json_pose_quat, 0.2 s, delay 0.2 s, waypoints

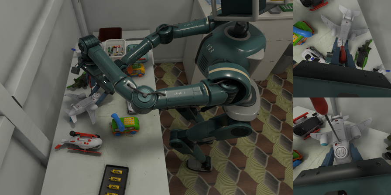R 622 230 793, 47 70 -54, 86 -51 8, 46. L 609 232 927, 14 7 -99, 87 -49 9, 17. Base. Camera 216 783 1614, 15 -60 -79, -97 -24 0
{"right": {"position": [0.622, 0.230, 0.793], "rotation": [0.205, -0.752, -0.452, -0.434], "gripper": 0.046}, "left": {"position": [0.609, 0.232, 0.927], "rotation": [0.008, 0.860, 0.504, 0.079], "gripper": 0.017}, "base": [0.000, 0.000, 0.000]}

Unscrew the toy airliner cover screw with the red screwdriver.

{"right": {"position": [0.623, 0.230, 0.796], "rotation": [0.204, -0.750, -0.451, -0.439], "gripper": 0.037}, "left": {"position": [0.607, 0.232, 0.935], "rotation": [0.014, 0.811, 0.580, 0.073], "gripper": 0.008}}
